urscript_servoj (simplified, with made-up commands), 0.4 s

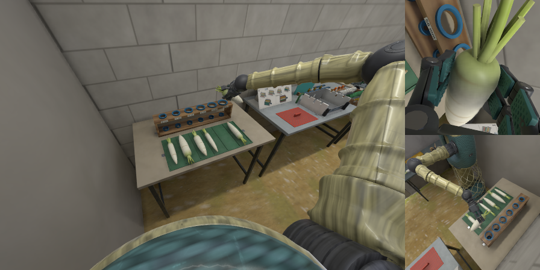R joints 129 51 34 97 59 31 7, 935 -444 1065, 77 -5 -64, 54 -47 70, 57. Torso joints 663. Camera 130 -24 1516, 69 -20 -69, -28 -96 0
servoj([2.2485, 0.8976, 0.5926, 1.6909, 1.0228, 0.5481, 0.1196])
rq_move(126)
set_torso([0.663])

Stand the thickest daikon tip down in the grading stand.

servoj([2.0659, 0.9300, 0.8565, 1.5667, 0.8154, 0.5981, 0.7346])
rq_move(150)
